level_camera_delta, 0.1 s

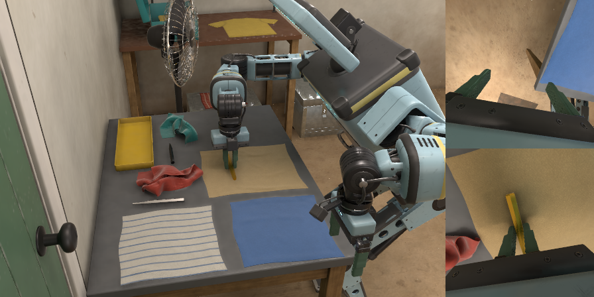R 10 768 1137, 0 100 0, 99 0 17, 16. L 251 678 669, 0 100 0, -17 0 99, 110. Base. Camera 1554, -1 53 85, 100 2 0

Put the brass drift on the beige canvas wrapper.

R498505503501500499496 L500500500 B500500500
